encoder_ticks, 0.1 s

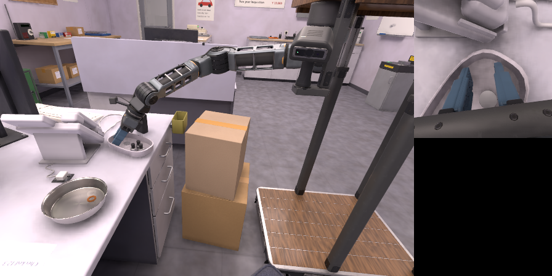R joints 19 84 -105 67 66 -44 -137, 1076 188 28, 55 21 -81, 34 -94 -1, 34. Torso joints 182. Camera 677 890 452, 5 -87 -48, -100 -8 4
2259,3003,853,2807,2799,1552,485,34,182

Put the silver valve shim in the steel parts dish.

2264,3014,857,2822,2836,1515,465,34,182
